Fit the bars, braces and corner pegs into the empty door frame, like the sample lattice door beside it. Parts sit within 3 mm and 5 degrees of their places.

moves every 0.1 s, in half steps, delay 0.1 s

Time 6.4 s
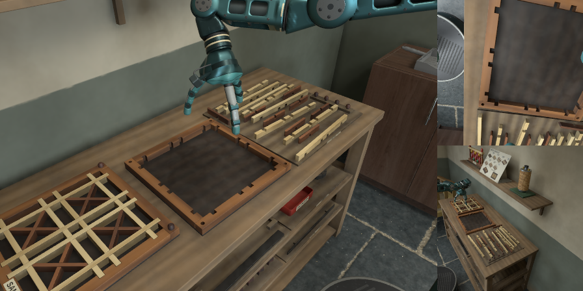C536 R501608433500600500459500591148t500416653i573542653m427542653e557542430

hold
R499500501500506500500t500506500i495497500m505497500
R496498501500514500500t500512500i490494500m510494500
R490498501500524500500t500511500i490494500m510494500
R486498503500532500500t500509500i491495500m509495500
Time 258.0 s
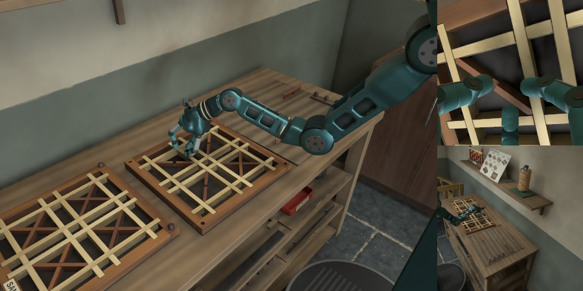C536 R473665473463593505593537496028t500472652i517510651m483510651e569633442

R571468576500514494500t500501502
R570468575500514494500t500501500
R571468576498514493500t500502500
R571468576498514493500
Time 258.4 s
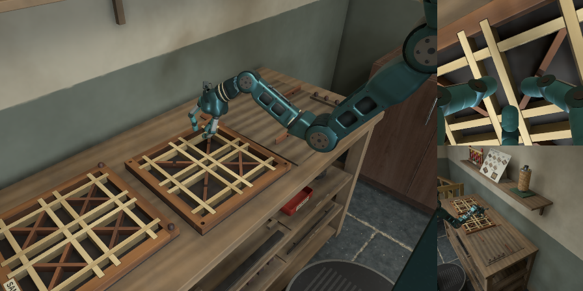C536 R488658489467594508593534486029t500476653i519511652m481511652e575634448

R571468576498514493500
R571470576497514494500
R571470576498514496500
R573470578498516496500
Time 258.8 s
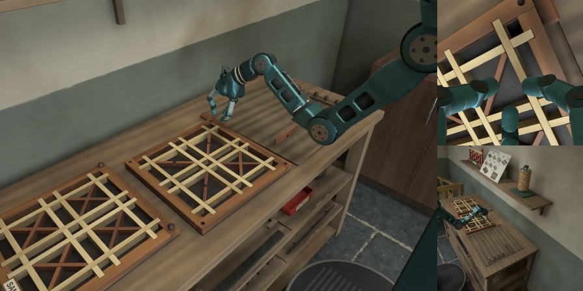C536 R503651505472595510592530476028t500478652i519511652m481511652e578633455

R571470576498516493500
R571470576498514493500
R571472576497514494500
R573474578497514494500
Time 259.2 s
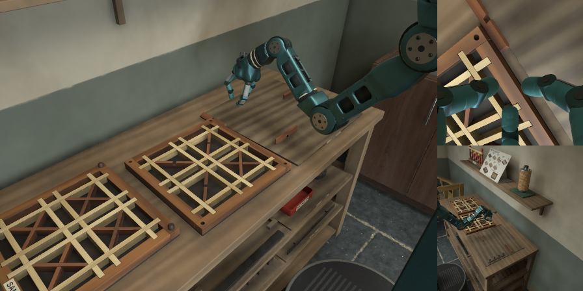C536 R518645521476596511590526466028t500478652i519511652m481511652e581630464

R573472578498514496500
R573474578498514496500
R573474578497514494500
R573474578497516494500
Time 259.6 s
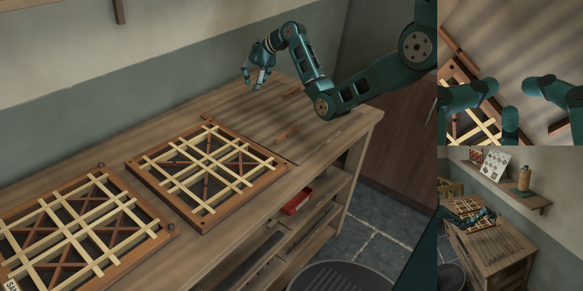C536 R534640537480597512587523456028t500478652i519511652m481511652e585624474

R573474578498516496500
R573474578498514496500
R573474578497514494500
R573474578496514496500
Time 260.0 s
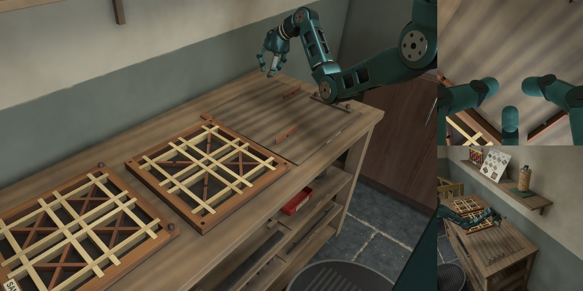C536 R549634553485598511582519447028t500478652i519511652m481511652e590616485

R573476578497516497500
R573476578498516496500
R571478576498514496500
R561482566497512497500
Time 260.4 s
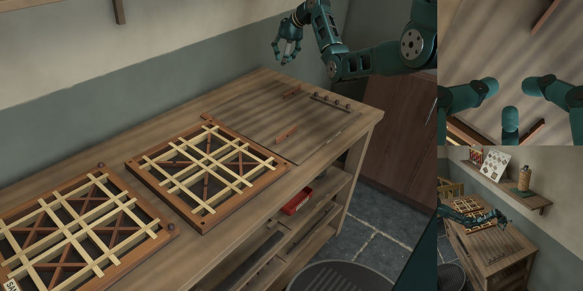C536 R564629570489599510577515437028t500478652i519511652m481511652e597604495

R551486554497510497500
R536492540500508497500
R526496528501506499500
R514498514
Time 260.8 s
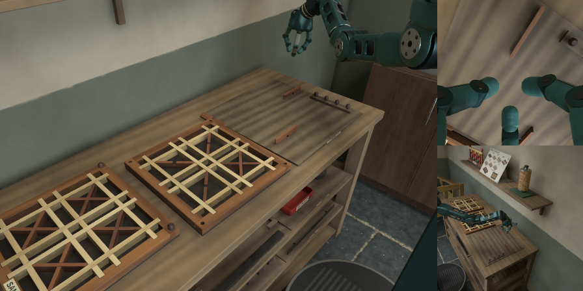C536 R576626582491599508572512432028t500478652i519511652m481511652e601591503

hold
hold
hold
hold
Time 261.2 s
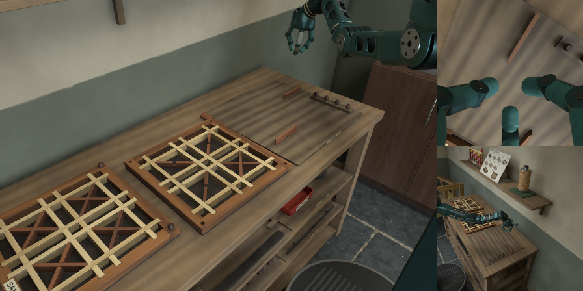C536 R578626584491599509571512431028t500478652i519511652m481511652e602589503

hold
R497502500
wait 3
R500502500
R500510500e500512500
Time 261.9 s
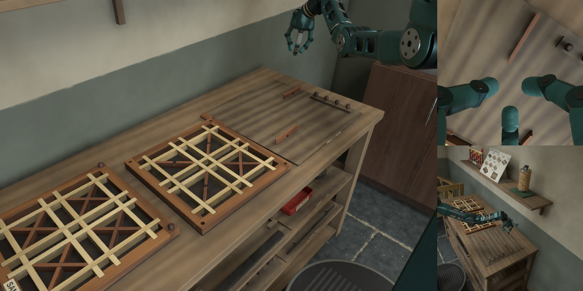C536 R577626584492599509571512431028t500478652i519511652m481511652e602590503

R499524499e500526500
R499536499e500538500
R500546500e500542500
R500554500e501546499
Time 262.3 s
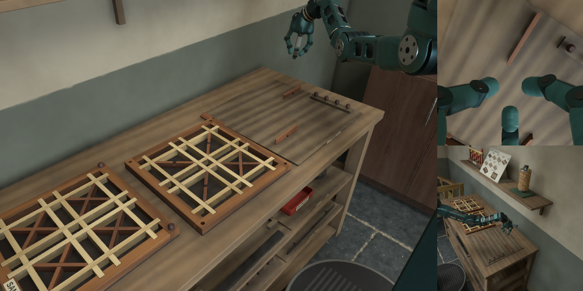C536 R577631583491599509571512431028t500478652i519511652m481511652e602594503

R500546500e500542500
R500540500e500540500
R500538500e500540500
R500538500e500540500
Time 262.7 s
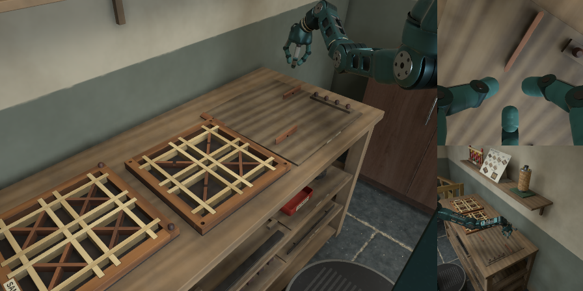C536 R577641584491599509571512431028t500478652i519511652m481511652e602603503

R500540500e500540500
R500538500e500540500
R500540500e500540500
R500540500e500540500
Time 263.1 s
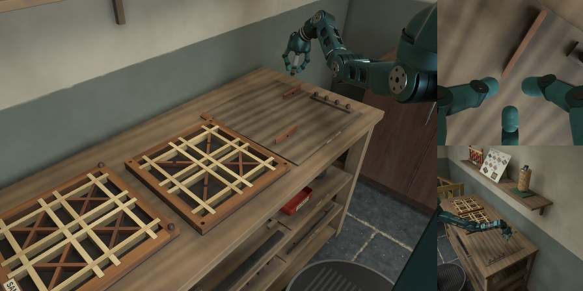C536 R577649584491599509571512431028t500478652i519511652m481511652e602612503

R500540500e500540500
R500540500e500540500
R500538500e500540500
R500538500e500540500
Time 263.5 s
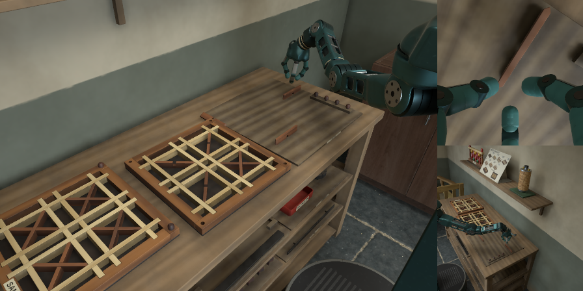C536 R577658584491599509571512431028t500478652i519511652m481511652e602620503

R499540499e500542500
R499536499e500540500
R500526500e499534501
R500512500
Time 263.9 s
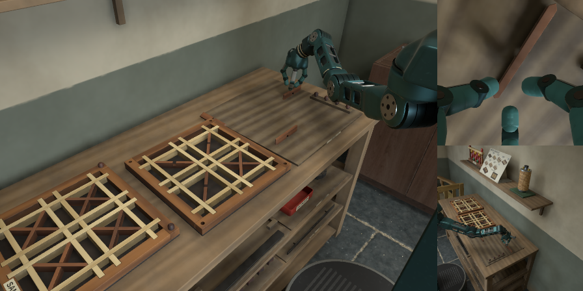C536 R577666583491599509571512431028t500478652i519511652m481511652e602629503

hold
hold
R501502499
hold
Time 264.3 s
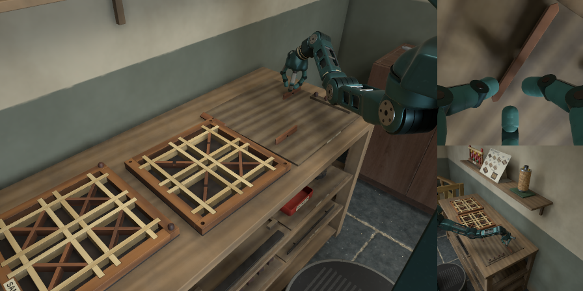C536 R577667583491599509571512431028t500478652i519511652m481511652e602631503

Rt500499500i494497500m505497500
Rm506497500
hold
hold
hold
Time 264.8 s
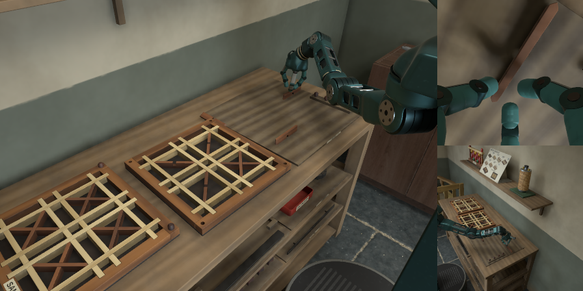C536 R577667583491599509571512431022t500477652i515508652m485509652e602631503

hold
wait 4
R500514503
R503526506500502500500
R502532504
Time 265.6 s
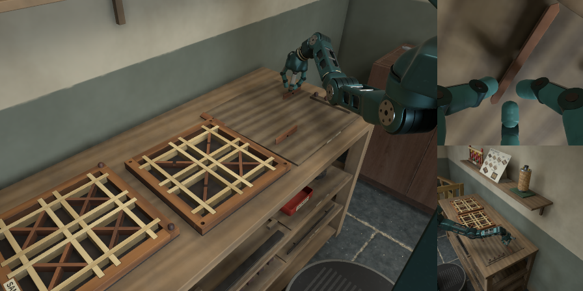C536 R577669584492599509571512431020t500477652i514508652m486508652e602631503

R501530501
R500524500
R500516500
R500508500
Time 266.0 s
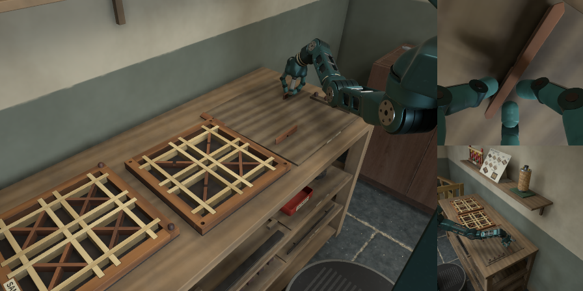C536 R577675584492599509570512430020t500477652i514508652m486508652e602633503

hold
hold
Rt500505500i497498500m503498500
hold
hold
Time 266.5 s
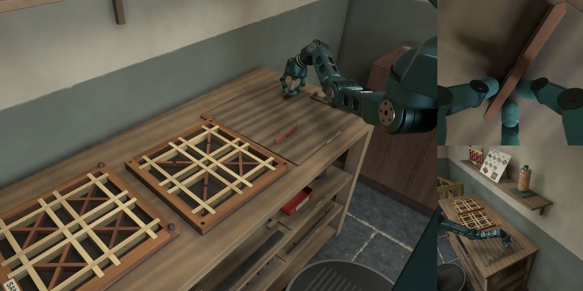C536 R577676584492599509570512430017t500479653i513507652m487507652e602633503

Rt500502500i497498500m503498500
Rt500502500m503498500
Rt500503500i497498500
Rt500504499i497498500m503498500
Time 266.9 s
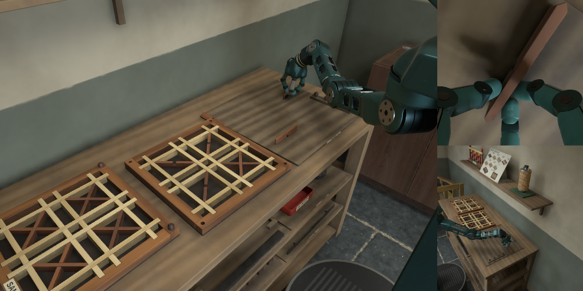C536 R577676584492599509570512430011t500481653i510506653m490506653e602633503

Rt500504498m504498499
Rt500505497i496498499m505497498
Ri495497498m506496497
Ri494496496
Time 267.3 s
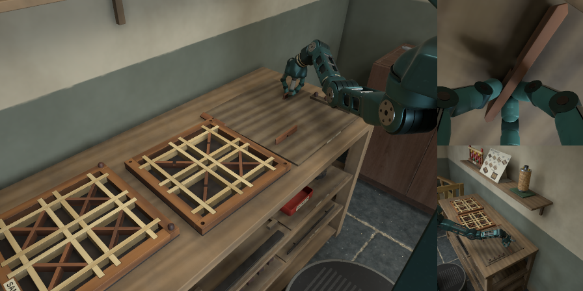C536 R577675584492599509570512430009t500482653i509505653m492505653e602633503

Rm506496496
hold
R500492500
R500484500
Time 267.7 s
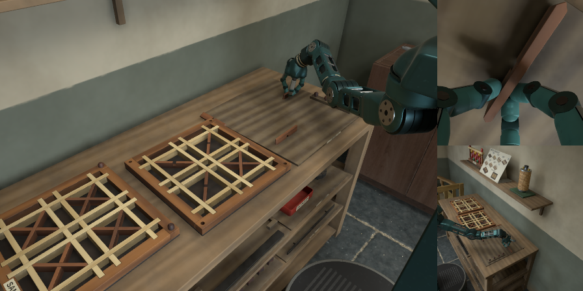C536 R577676584492599509570512430007t500481653i507504652m493504652e602633503

R500470500
R500464500
R500464500t500502500i497498499m502499499
R500472500t500503500i496498498m503498498
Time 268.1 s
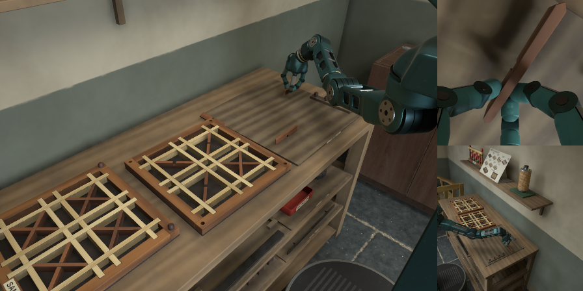C536 R577670584491599509571512430007t500481653i507504652m493504652e602631503

R500484500t500504499i495497498m505497497
Rt500506498i496498498
Rt500507497i498499499m503498499
Rm502499499
